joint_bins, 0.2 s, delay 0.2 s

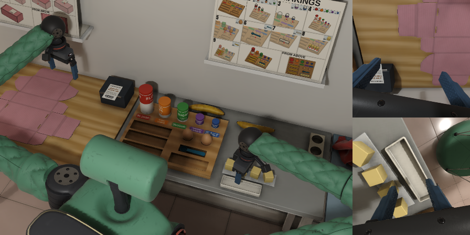R joints 118 54 -112 137 102 -77 -8, 520 -176 67, 0 3 -100, -100 6 0, 54. L joints 82 95 -53 118 105 -115 27, 480 617 243, 0 0 -100, 0 100 0, 110. Torso joints 461. Camera -393 -442 1359, 58 35 -73, 52 -85 1

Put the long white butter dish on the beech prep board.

126 130 128 128 126 125 108 124 128 128 128 128 128 128 128 255 128
